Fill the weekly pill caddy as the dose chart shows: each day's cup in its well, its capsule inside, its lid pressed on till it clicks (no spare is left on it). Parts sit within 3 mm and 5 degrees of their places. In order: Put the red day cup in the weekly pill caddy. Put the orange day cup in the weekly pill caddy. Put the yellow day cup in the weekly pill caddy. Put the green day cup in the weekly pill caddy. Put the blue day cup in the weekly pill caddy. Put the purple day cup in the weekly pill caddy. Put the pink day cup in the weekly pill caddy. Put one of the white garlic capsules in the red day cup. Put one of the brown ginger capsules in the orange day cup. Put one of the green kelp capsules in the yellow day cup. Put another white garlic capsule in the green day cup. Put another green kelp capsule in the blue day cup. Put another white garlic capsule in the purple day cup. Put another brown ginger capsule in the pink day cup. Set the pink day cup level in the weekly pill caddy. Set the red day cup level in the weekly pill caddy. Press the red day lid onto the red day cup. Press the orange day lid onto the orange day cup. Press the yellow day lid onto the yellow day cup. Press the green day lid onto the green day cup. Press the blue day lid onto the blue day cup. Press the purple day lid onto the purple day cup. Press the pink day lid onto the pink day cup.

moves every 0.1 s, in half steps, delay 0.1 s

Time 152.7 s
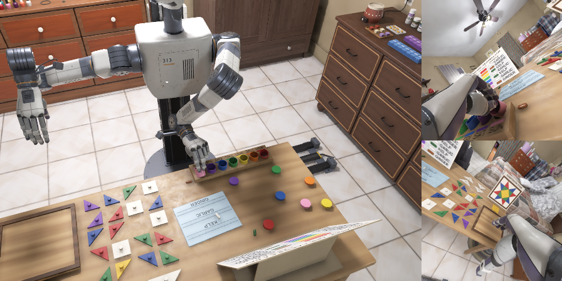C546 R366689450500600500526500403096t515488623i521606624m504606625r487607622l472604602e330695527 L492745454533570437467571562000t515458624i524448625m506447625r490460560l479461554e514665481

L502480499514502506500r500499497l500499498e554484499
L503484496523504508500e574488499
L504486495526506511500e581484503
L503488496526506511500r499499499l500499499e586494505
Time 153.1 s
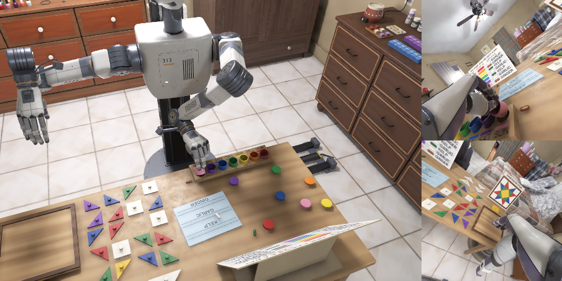C546 R366689450500600500526500403096t515488623i521606624m504606625r487607622l472604602e330695527 L492742454529579446465561571000t515458624i524448625m506447625r491459557l479460552e525662482

L502486495527506513500e582496509
L503488492527506513500e576490512
L506494490526506511500r500499499l500499499
L508498489526506511500
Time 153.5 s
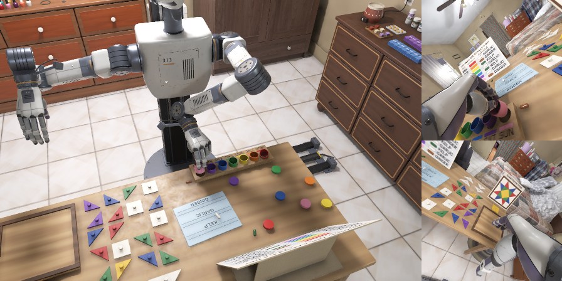C546 R366689450500600500526500403096t515488623i521606624m504606625r487607622l472604602e330695527 L493740453520589460463545581000t515458624i524448625m506447625r490458557l478459551e539660484

L506500490527506513500
L505502488527506513500
L506504490527506513500
L506506490526506511500
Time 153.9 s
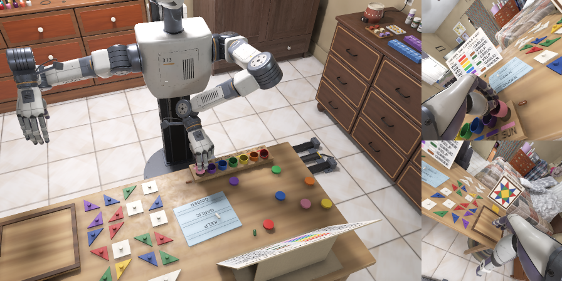C546 R366689450500600500526500403096t515488623i521606624m504606625r487607622l472604602e330695527 L493741452511596475464527589000t515458624i524448625m506447625r490458556l478458551e549657487

L504508491526506511500
L503508494526506511500
L502508495527506513500
L503508496526504511500
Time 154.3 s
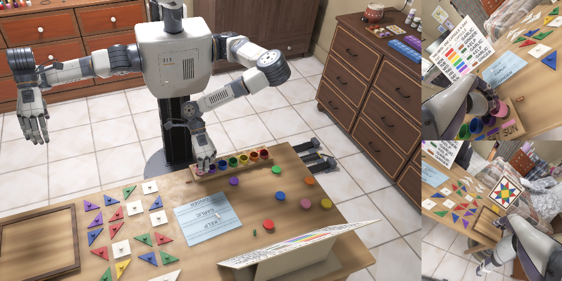C546 R366689450500600500526500403096t515488623i521606624m504606625r487607622l472604602e330695527 L494742451503600492466508594000t515458624i524448625m506447625r490458556l478458551e556657490

L501506497517504507500
L499502498508502503500
L500500500
L500500500
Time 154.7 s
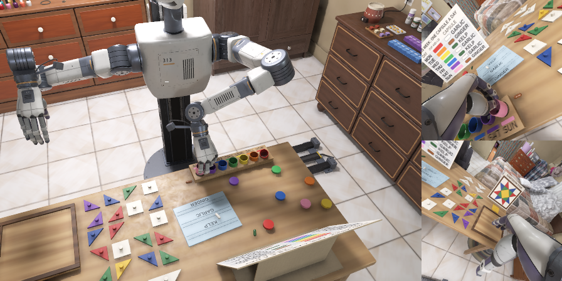C546 R366689450500600500526500403096t515488623i521606624m504606625r487607622l472604602e330695527 L494743451500600500467500594000t515458624i524448625m506447625r490458556l478458551e558658491

hold
hold
L500502500499500498500
L500502500495500494500
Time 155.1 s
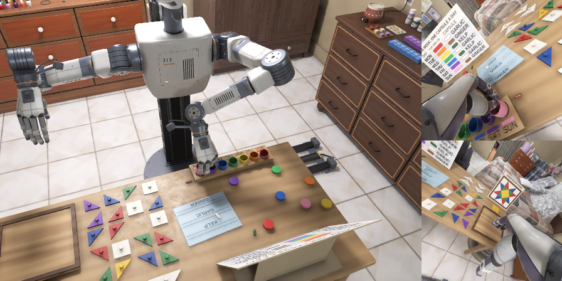C546 R366689450500600500526500403096t515488623i521606624m504606625r487607622l472604602e330695527 L494743451500600500467500594000t515458624i524448625m506447625r490458556l478458551e558658491

L498504501492500489500
L498502501491500487500e478508489
L498504501493500488500e485520490
L500508500
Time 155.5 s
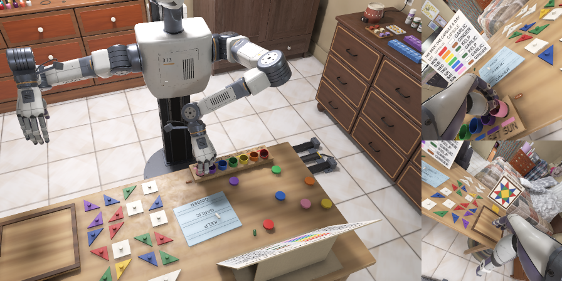C546 R366689450500600500526500403096t515488623i521606624m504606625r487607622l472604602e330695527 L494744451508600495467507594000t515458624i524448625m506447625r490458556l478458551e555659489

L500512500e502524495
L500512500
L500512500
L500512500
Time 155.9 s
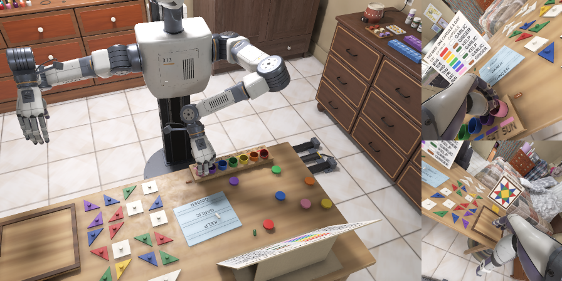C546 R366689450500600500526500403096t515488623i521606624m504606625r487607622l472604602e330695527 L494746451509599494467508594000t515457624i524448625m506447625r490458556l478458551e555663488

L501512502
L500496500
hold
hold
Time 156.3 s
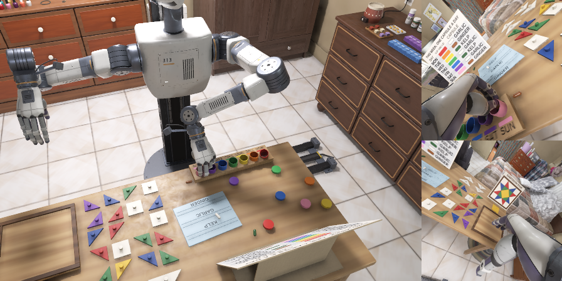C546 R366689450500600500526500403096t515488623i521606624m504606625r487607622l472604602e330695527 L494746451509599495467508594000t515457624i524447625m506447625r490458556l478458551e555663488

hold
hold
hold
L501502502
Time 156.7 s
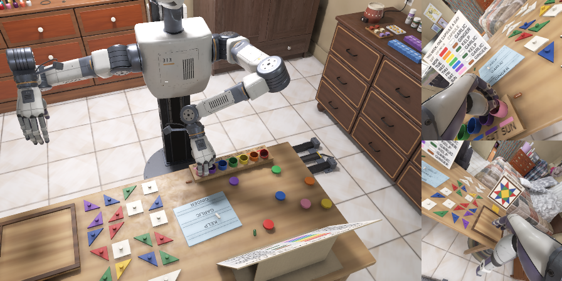C546 R366689450500600500526500403096t515488623i521606624m504606625r487607622l472604602e330695527 L494746451509599495467508594000t515457624i524447625m506447624r490458556l478458551e555663488

L501506502
L500510500
L500510500
L500510500
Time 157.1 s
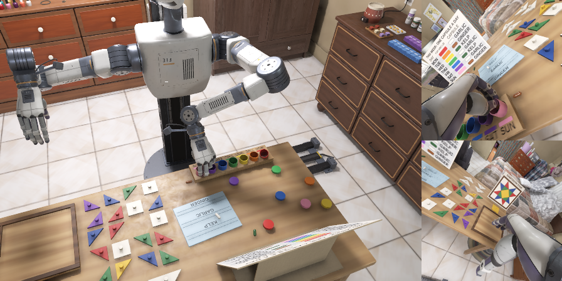C546 R366689450500600500526500403096t515488623i521606624m504606625r487607622l472604602e330695527 L494747451509599495467508594000t515457624i524447625m506447624r490458556l478458551e555663488

L500512500
L500510500
L500506500
hold
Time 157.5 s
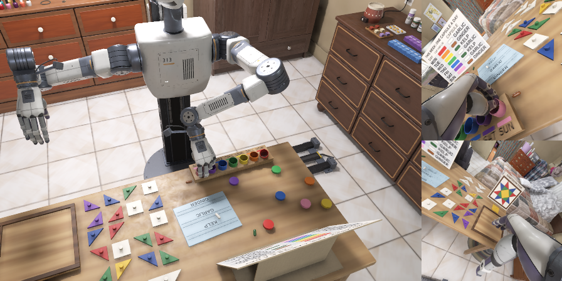C546 R366689450500600500526500403096t515488623i521606624m504606625r487607622l472604602e330695527 L494749451509599494467508594000t515457624i524447625m506447624r490458556l478458551e555664488

hold
L500500500
hold
hold
hold
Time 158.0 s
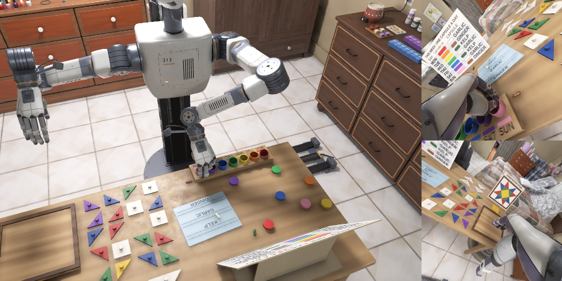C546 R366689450500600500526500403096t515488623i521606624m504606625r487607622l472604602e330695527 L494748451509599495467508594000t515457624i524447625m506447624r490458556l478458551e555664488

hold
hold
Lt500494498i499504498m500502499
Lt500501500i500501500m500501500
Lt500502500i500498500m500498500
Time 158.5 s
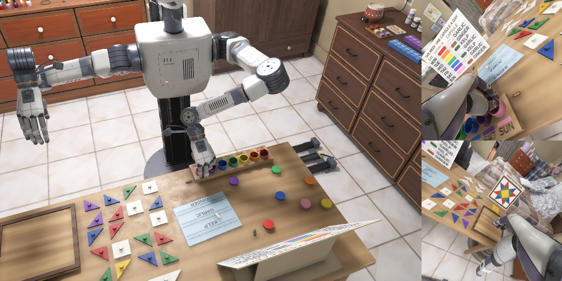C546 R366689450500600500526500403096t515488623i521606624m504606625r487607622l472604602e330695527 L494748451509599495467508594000t515458624i524447625m506447625r490458556l478458551e555664488

Lt500504500i500496500m500496500
Lt500507500i501491500m500492500r500501502l500501501
Lt500507500i500493500m500494500r500503503l501503503
Li499496500r500501506l500501504
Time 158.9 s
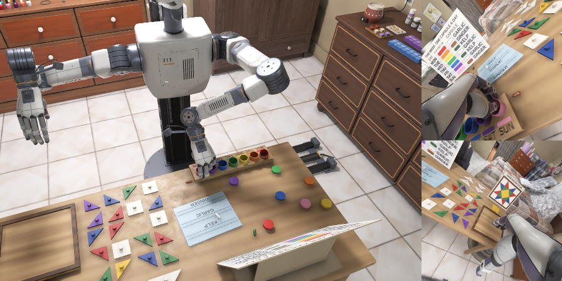C546 R366689450500600500526500403096t515488623i521606624m504606625r487607622l472604602e330695527 L494749451509599495467508594010t515465624i525440625m506440625r490459558l478460552e555664488

Lm500500501r500500504l500501503
Lr500500503l500499504
Lr500500502l501501504
Lr500500502l501501504
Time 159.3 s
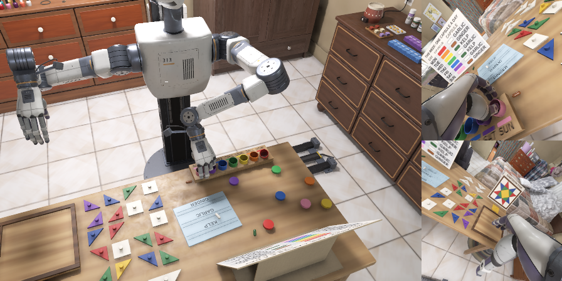C546 R366689450500600500526500403096t515488623i521606624m504606625r487607622l472604602e330695527 L494749451509599495467508594013t515467624i523439625m506439626r490460563l478460557e555664488

Lr500500502
L500492500r500500502
L500480500r500500502
L500470500503500505500
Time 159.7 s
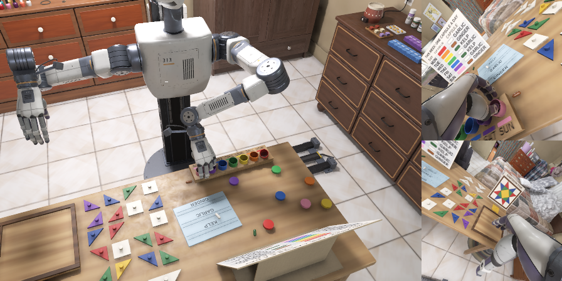C546 R366689450500600500526500403096t515488623i521606624m504606625r487607622l472604602e330695527 L494747451509599495467508594013t515467624i523439625m506440626r490460565l479461560e555663488

L502464499510500515500
L504468498511500517500
hold
L502494499502500504500
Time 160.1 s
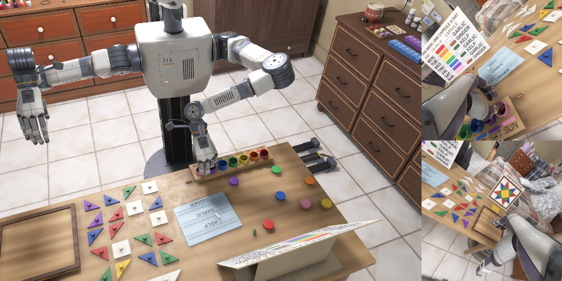C546 R367689450500600500526500403096t515488623i521606624m504606625r487607622l472604602e330695527 L494742451501600500467501594013t515467624i523439625m506440626r490460566l479461560e560661491

hold
L500500500
hold
hold
L519492510504496498500t500512500i500488500m500487500
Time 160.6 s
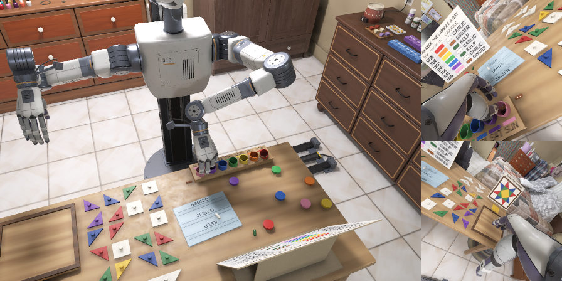C546 R366689450500600500526500403096t515488623i521606624m504606625r487607622l472604602e330695527 L494741451500600500467500594013t515467624i523439625m506440626r490460566l479461560e561661491

L542484519507492496500t500517500i500484500m500483500
L571480528511488492500
L592486533515486490500t500507500
L609492535517482489500
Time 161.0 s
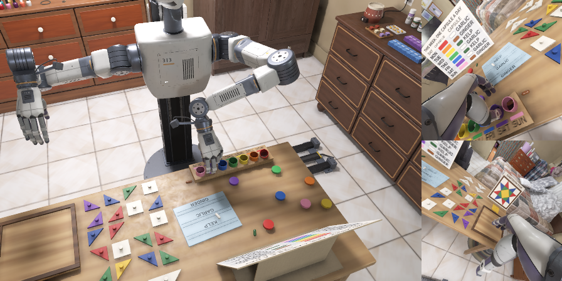C546 R366689450500600500526500403096t515488623i521606624m504606625r487607622l472604602e330695527 L503739455503600505462497592044t515483624i523423625m506423626r490460566l479461560e568658497

L613498535519482488500
L615500534518482486500
L615500534518482486500
L615500534518482486500e553488558
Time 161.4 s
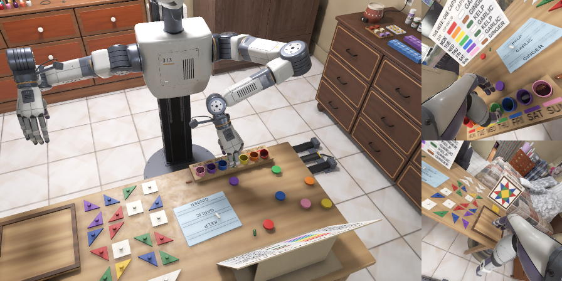C546 R366689450500600500526500403096t515488623i521606624m504606625r487607622l472604602e330695527 L524738462509598517451490586046t515484624i523423625m506423626r490460566l479461560e580656507

L613500535519482488500
L607504532517482489500
L599508529515484490500
L579510522512488489500
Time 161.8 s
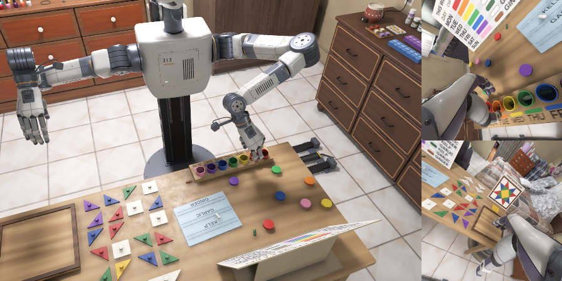C546 R366689450500600500526500403096t515488623i521606624m504606625r487607622l472604602e330695527 L545738470513595529440484578046t515484624i523423625m506423626r490460566l479461560e589656519

L558510517510490493500
L531508508
hold
hold
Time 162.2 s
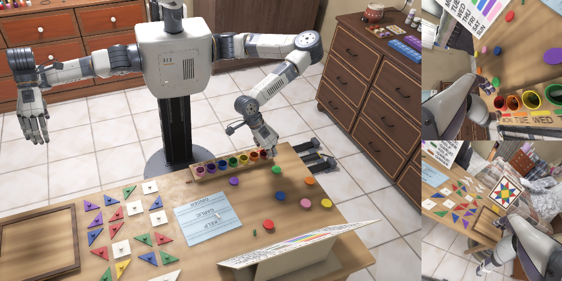C546 R366689450500600500526500403096t515488623i521606624m504606625r487607622l472604602e330695527 L555740473515592535435482574046t515484624i523423625m506423626r490460566l479461560e592657522

hold
L501510502499500498500
L503518505
L503516505
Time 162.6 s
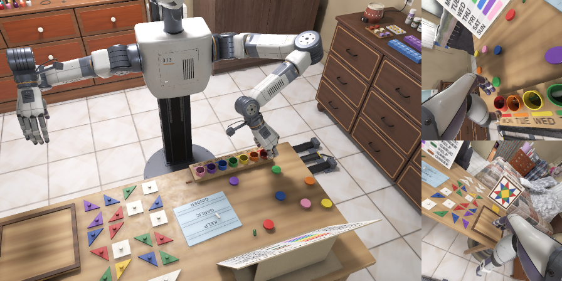C546 R366689450500600500526500403096t515488623i521606624m504606625r487607622l472604602e330695527 L556742473516592535435483574046t515484624i523423625m506423626r490460566l479461560e592657522

hold
L500502500
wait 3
L502510504
L504522507
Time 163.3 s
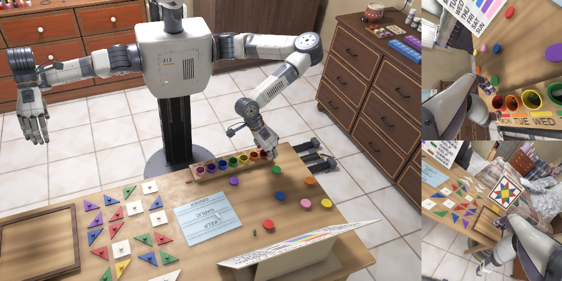C546 R366689450500600500526500403096t515488623i521606624m504606625r487607622l472604602e330695527 L556743474516592535435483574046t515484624i523423625m506423626r490460566l479461560e592658522

L503528510e507528501
L503524510e512532505
L503514505
hold
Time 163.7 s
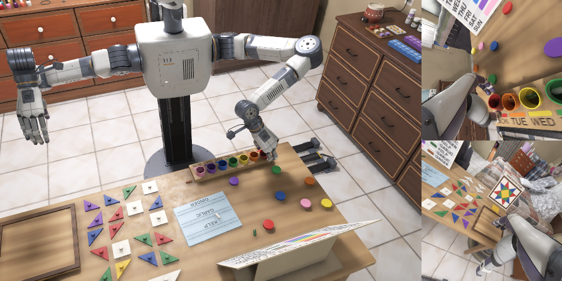C546 R366689450500600500526500403096t515488623i521606624m504606625r487607622l472604602e330695527 L556747475516592535435483574046t515484624i523423625m506423626r490460566l479461560e594663522

hold
hold
L500500500t500489500i500511500m500511500
Lt500493499i500503499m500504499l500500499
Lt500497500i500504500m500504500l500499500
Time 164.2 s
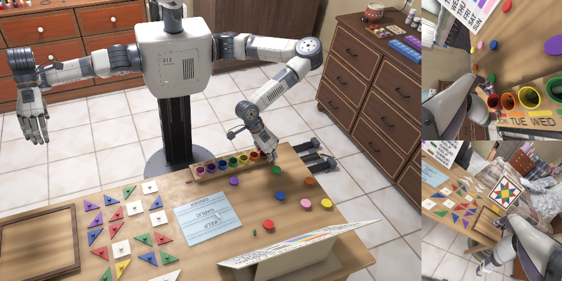C546 R366689450500600500526500403096t515488623i521606624m504606625r487607622l472604602e330695527 L557748475516592535435483574035t515479624i524428626m506428626r490460566l479461560e594663522

Lt500498500i500502500m500502500l500499500
Lt501489498i499508499m500507498r500500498l500500499
Lt502480495i499511497m500511496r500500497l500500497
Lt502477493i499511497m499511496r500500497l501500497
